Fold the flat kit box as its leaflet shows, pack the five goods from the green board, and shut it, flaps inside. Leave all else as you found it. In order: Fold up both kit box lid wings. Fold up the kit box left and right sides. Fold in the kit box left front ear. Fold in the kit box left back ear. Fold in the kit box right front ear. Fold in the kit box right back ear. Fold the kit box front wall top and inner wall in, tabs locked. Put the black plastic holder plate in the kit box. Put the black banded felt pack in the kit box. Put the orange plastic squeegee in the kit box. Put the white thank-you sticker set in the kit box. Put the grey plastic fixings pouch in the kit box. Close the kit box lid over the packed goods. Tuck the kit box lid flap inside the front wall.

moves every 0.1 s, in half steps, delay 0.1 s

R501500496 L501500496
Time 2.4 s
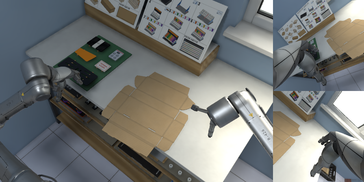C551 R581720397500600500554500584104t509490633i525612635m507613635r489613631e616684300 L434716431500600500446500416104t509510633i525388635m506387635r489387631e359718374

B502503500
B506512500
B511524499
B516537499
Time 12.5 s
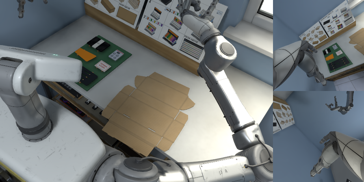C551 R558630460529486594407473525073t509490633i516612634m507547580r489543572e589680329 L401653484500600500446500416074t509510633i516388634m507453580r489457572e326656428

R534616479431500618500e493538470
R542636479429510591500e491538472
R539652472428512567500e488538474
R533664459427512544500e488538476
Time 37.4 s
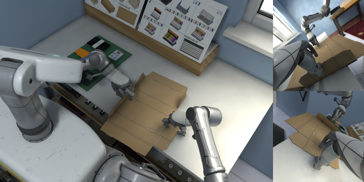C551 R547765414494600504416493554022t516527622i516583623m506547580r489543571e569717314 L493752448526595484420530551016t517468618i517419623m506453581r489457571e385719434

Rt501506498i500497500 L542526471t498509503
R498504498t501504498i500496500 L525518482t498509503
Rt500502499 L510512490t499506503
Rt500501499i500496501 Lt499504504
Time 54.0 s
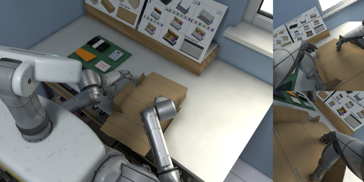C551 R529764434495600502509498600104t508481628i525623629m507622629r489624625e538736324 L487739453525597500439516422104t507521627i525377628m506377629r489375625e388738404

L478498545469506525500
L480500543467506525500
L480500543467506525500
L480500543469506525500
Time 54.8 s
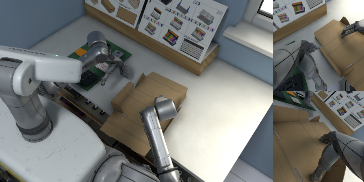C551 R529764434495600502509498600104t508481628i525623629m507622629r489624625e538736324 L477740469489589456437460434104t507521627i525377628m506377629r489375625e397720434

L499564506
L517568487
L535548476
L548526468
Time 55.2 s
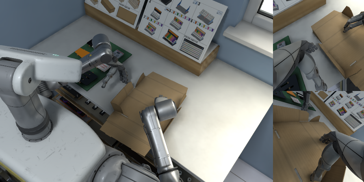C551 R529764434495600502509498600104t508481628i525623629m507622629r489624625e538736324 L480752468486587453438455436104t507521627i525376628m506377629r489375625e398721433

L553508461500504500500
L549500452500510500500
L538498446502518500500
L514498440502528500500
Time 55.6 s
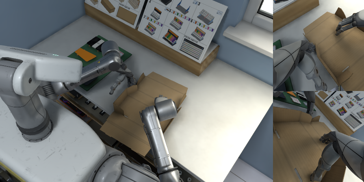C551 R529764434495600502509498600104t508480628i525623629m507622629r489624625e538736324 L489753459483587454434455440104t507521627i524376628m506377629r489375625e404723431

L497498435504534503500
L489500433505530505500i501501500
L491500434507520507500
L487500435508512510500
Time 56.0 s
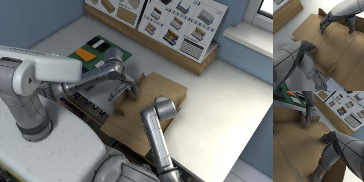C551 R529764434495600502509498600104t508481628i525623629m507622629r489624625e538736324 L488754447472588462424456452104t507521627i525377628m506376629r489375625e403725429

L480500440512506510500e484500499
L464500459512504510500r500501500e463488514
L453500480511502508500e451478524
L465500492r500502500e464484518
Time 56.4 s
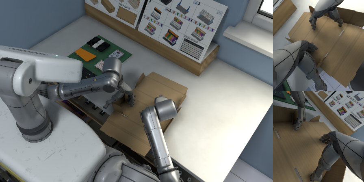C551 R529764434495600502509498600104t508481628i525623629m507623629r489624625e538736324 L481754438465589472426455450104t507521627i525377628m506376629r489375624e396723430

L484500497
Lr500502501
hold
Lr499502501
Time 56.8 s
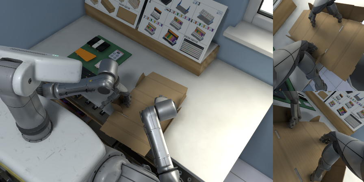C551 R529764434495600502509498600104t508481628i525623629m507622629r489624625e538736324 L479754438465589472426455450104t507521627i525377628m506376629r489376625e394723431

hold
hold
hold
hold
L527498507498498500500
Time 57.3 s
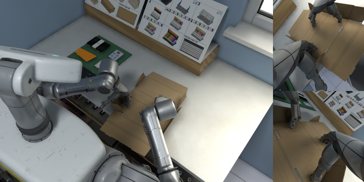C551 R529764434495600502509498600104t508481628i525623629m507622629r489624625e538736324 L479754438465589472426455450104t507521627i525377628m506376629r488376625e394723431

L554496515494498497500r500500501
R500504498 L562488527493500495500r500499500
R500496498 L551476535495502495500
R498472498 L532458540497508495500
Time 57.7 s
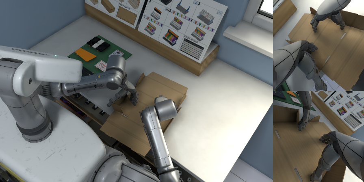C551 R529764434494600502509499600104t508481628i525623629m507623629r489624625e538736324 L490752443467589468425454452104t507521627i525377628m506376629r488376625e404720434

R498444498 L516444537496514497500
R498424498t500499500m500501500 L500436533498520498500e503442553
R501422492502502500500 L494438525503524496500e490438555
R509442471512510502500 L500466514508516491500e485466528
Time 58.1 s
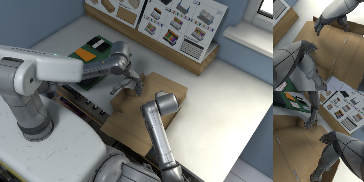C551 R529751434494600502509498600104t508480628i525623629m507623629r489624625e541734327 L492740450464589472418455463104t507521627i525377628m506376629r488376625e405710444

R519466448524518504500 L512498502511504484500
R523482435530522505500 L517514493514496478500
R524484433532524503500 L520516491514494476500
R523486435532524503500 L519518493514494478500
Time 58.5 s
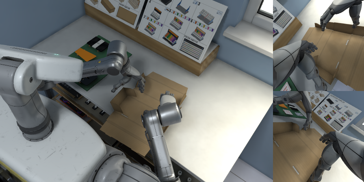C551 R533745423493597522524480595104t508480628i525623629m507624629r489624625e535740310 L495741451477595480413470460104t507521627i525377628m506376629r488376625e402713441

R523488435530524503500 L519520495514492478500
R523488435530524505500 L519520495514492476500
R521488435532524503500 L517520493514494476500
R521488435532524503500 L517518493514494478500
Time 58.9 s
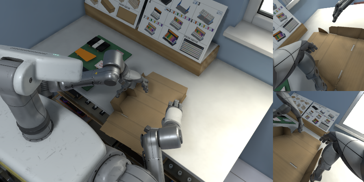C551 R538742411495590543540462583104t508480628i525623629m507624629r489624625e521743289 L500746450493599488412489454104t507521627i525377628m506376629r488376625e398719435

R519494438530522503500 L517524493514494480500
R510530463518514503500 L513550496509496485500
R500566488508506501500 L504576499
R486570508e467502492 L500580500
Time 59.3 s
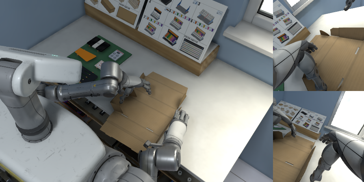C551 R540747404499583556549452573104t508480628i525623629m507624629r489624625e507743277 L503755450503600494413500451104t507521627i525377628m506376629r488376625e395726427

R473548516e483504503 L498562500
R459524523e498504512 L498534498
R451510528e507504519 L498514498
R451502538498500498500e517506531
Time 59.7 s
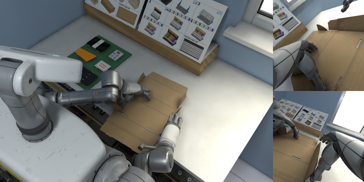C551 R533753409499583556549451573104t508480628i525623629m507624629r489624625e505744279 L503764450504600495413501451104t507521627i525377628m506376628r488376625e394728424

R458500545e523508543 L498504498500500502500
R470498556499500496500t500500499e525508553 Lt500498500i500501500
R482498560499500496500e535506559 Lt500494502i499503501m501502501
R496498560497500493500e538504563 Lt500489503i499506502m501504501
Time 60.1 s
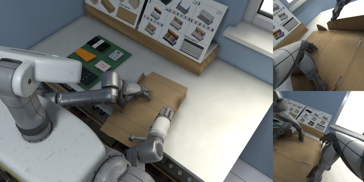C551 R527753419502584555548451573104t508479627i525623629m507624629r489624625e510745289 L503764450504600496413502451104t508520627i525378629m506376628r488376625e394728424

R510500559496500489500e546500565 Lt499492503i500503502
R525498555493500483500e548496565 Lt499495502i500500501m500503501
R537498547490500476500 Lt499497501i500498499m500502501
R546498530490500478500 Lt499499500i500498499m500501501
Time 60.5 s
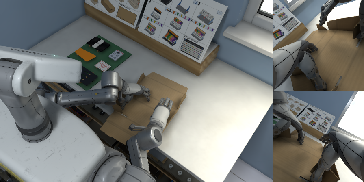C551 R532754431512586550542450576104t508479627i525623629m507624629r489624625e519745301 L503764450504600495413501451104t508518628i525381630m506376628r488376625e394728424

R548498516493500483500 Li500498499
R536498504t500500501 Lt499500500
Li500499500
Lt500501500
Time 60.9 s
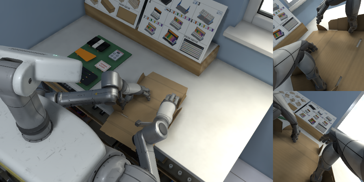C551 R539754433518586547538450578104t507479627i525623629m507624629r489624625e524743304 L503764450504600496413501451104t508519628i525379629m506377628r488376625e394728424

Li500499500
Li500499499
Rt500501500
Lt500501499
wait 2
R471498491503500507500
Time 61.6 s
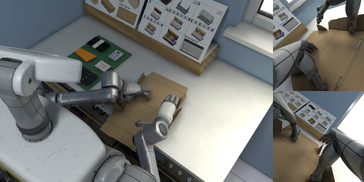C551 R539754433518586547538450577104t508480627i525623629m507624629r489624625e524744304 L503764450504600496413501451104t508519627i525377628m506376628r488376625e394728424

R445496480506500511500
R439490463508500514500t500500499
R454480451506500513500e477504455
R472454452504500511500t500499500
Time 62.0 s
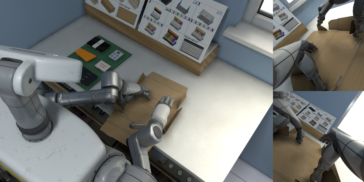C551 R529752428512585550542450575104t508480627i525623629m507624629r489624625e516745298 L503764450504600496413502451104t508520627i525377628m506376628r488376625e394728424

R490432464501498508500 Lm500501500
R512436480492498511500
R528456491480496513500
R539478497471494515500
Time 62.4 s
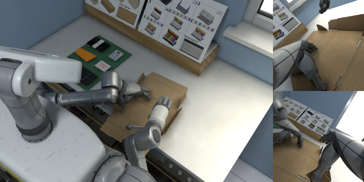C551 R528741421505587548545455577104t508479627i525623629m507624629r489624625e523744299 L503764450504600495413501451104t508520627i525377628m506376628r488376625e394728424

R547490498467494517500
R549496498464494518500 Lm500500501
R549496498464494518500
R549496498464494518500
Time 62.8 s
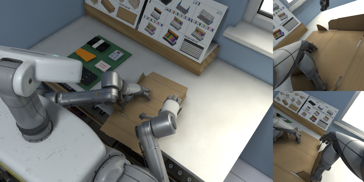C551 R537740420492596527545480587104t508479627i525623629m507624629r489624625e539738309 L503764450504600496413501451104t508520627i525377628m506376628r488376625e394728424

R549498500464494518500
R549498500464494518500
R549500500464496518500
R547500498464496518500
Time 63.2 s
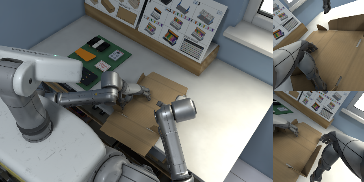C551 R547740419478598501542508590104t508479627i525623629m507624629r489624625e551731320 L503764450504600496413502451104t508520627i525377628m506376628r488376625e394728424

R547500498464494518500
R549500500464494518500
R544506502467494517500e551446543
R526534500478496512500e542460513
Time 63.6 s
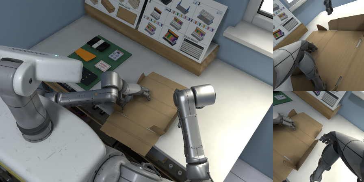C551 R556741418465591476536537586104t508479627i525623629m507624629r489624625e560721330 L503764450504600496413502451104t508520627i525377628m506376628r488376625e394728424

R508564501e513490494
R482568509e484514497
R464550520
R451526528
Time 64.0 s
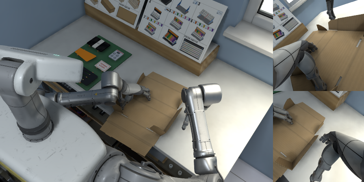C551 R556752420462587468533545583104t508479627i525623629m507624629r489624625e560721330 L503764450504600496413502451104t508520627i525377628m506376628r488376625e394728424

R442510531500496498500
R437500524500488498500
R435498511500482500500
R437498489500472498500
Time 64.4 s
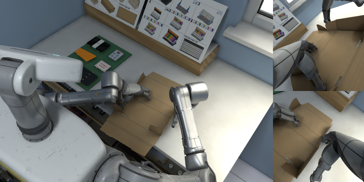C551 R545754425465587467529544585104t508479627i524623629m507624629r489624625e555723335 L503764450504600496413502451104t508520627i525377628m506376628r488376625e394728424

R442498470499466496500i502501499
R444500462499472494500
R443500464497480491500
R446500462496488487500
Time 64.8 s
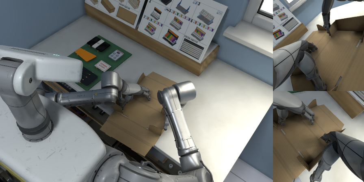C551 R533754419475588460514544589104t508479627i525624628m507624629r489624625e554725333 L503764450504600496413502451104t508520627i525377628m506376628r488376625e394728424

R455498458495494483500i500499501
R478500450496498485500e510502477
R501500447496498489500e536486468
R508500463i499500500r500498500e534482478
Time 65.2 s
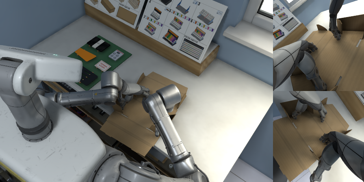C551 R527754410487590458515544589104t508479627i526623629m507624629r489625625e556725328 L503764450504600495413502451104t508520627i525377628m506376628r488376625e394728424

R505498485498500498500
Rr499498500
hold
hold
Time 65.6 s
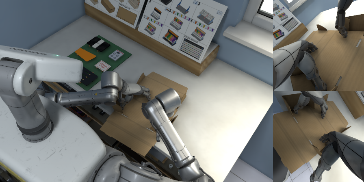C551 R528754407489589457515545588104t508479627i525623629m507624629r489624625e558724327 L503764450504600496413502451104t508520627i525377628m506376628r488376625e394728424

R500500498
hold
hold
hold
